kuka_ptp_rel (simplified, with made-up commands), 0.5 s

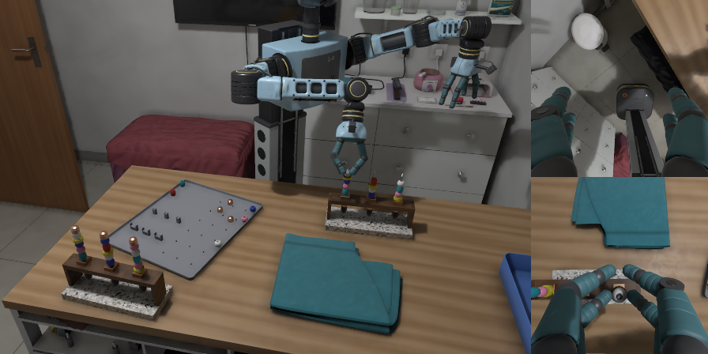R joints 108 53 -103 104 -109 94 9, 543 -307 1041, 32 -38 -87, -76 -65 0, 7, tips 19 -12 131, 19 11 131, -19 17 131, -19 -18 131. L joints 113 27 -96 63 -74 104 -54, 562 185 1139, 0 0 -100, 0 -100 0, 112, tips 19 66 131, 19 -66 131, -19 -66 131, -19 66 131. Torso joints 692. Base. Camera 1225 -1138 1657, -67 53 -52, 62 78 0

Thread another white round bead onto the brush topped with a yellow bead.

R: PTP_REL {A1 0.33, A2 -0.30, A3 0.48, A4 2.46, A5 0.66, A6 1.25, A7 1.95}
R: GRIP(26.7)
R: SET_thumb({thumb_x 0.0, thumb_y -2.3, thumb_z -0.1})
R: SET_index({index_x 0.0, index_y 1.7, index_z -0.1})
R: SET_middle({middle_x 0.0, middle_y 1.5, middle_z 0.1})
R: SET_ring({ring_x 0.0, ring_y -1.3, ring_z 0.0})
